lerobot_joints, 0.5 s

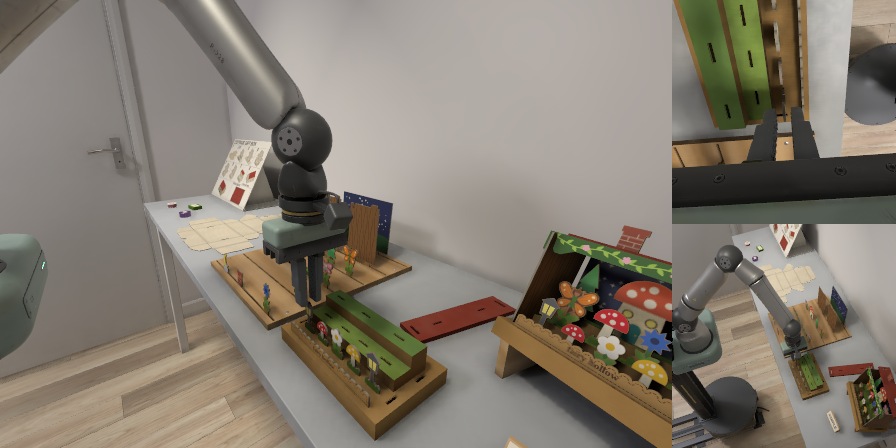R joints 5 40 -31 110 32 38 35, 465 -235 74, 0 0 -100, -100 1 0, 13. Torso joints 554. Base. Camera 251 -586 315, 58 76 -30, 80 -61 -1
{"j1.pos": 4.9, "j2.pos": 40.3, "j3.pos": -30.6, "j4.pos": 110.3, "j5.pos": 32.4, "j6.pos": 38.2, "j7.pos": 34.6, "grip.pos": 12, "t1.pos": 554.0, "forward.pos": 0.0, "left.pos": 0.0, "turn_left.pos": 0.0}

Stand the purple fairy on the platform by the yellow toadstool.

{"j1.pos": -7.5, "j2.pos": 36.5, "j3.pos": -33.5, "j4.pos": 108.4, "j5.pos": 28.8, "j6.pos": 43.6, "j7.pos": 48.0, "grip.pos": 20, "t1.pos": 553.9, "forward.pos": -0.2, "left.pos": 0.0, "turn_left.pos": 0.0}
